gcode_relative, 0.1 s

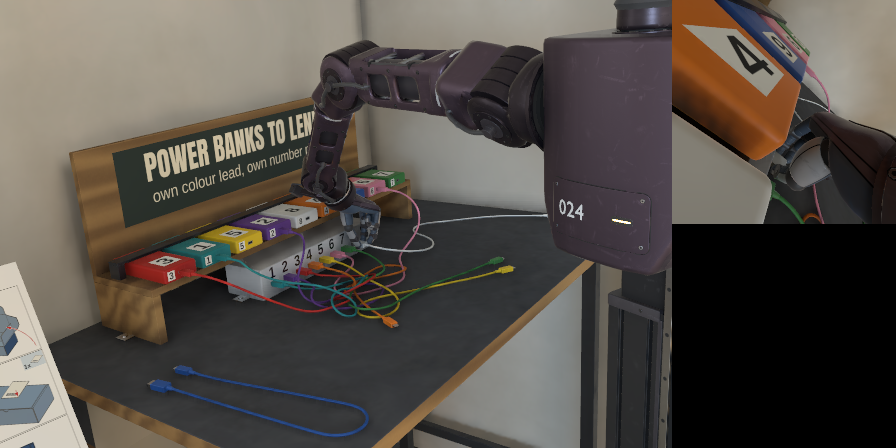R -25 -705 873, -8 -2 -100, -95 -30 8, 10, tips 11 29 103, 19 51 105, 2 51 104, -9 36 47, -18 35 42. Base. Camera 678 473 1322, -46 -84 -29, -86 50 -9

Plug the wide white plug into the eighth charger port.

G91 G1 X0.7 Y-0.8 Z-0.3 A0.0 B0.1 C-0.1 S0.0
M100 (middle) 0.0 -0.9 -1.4
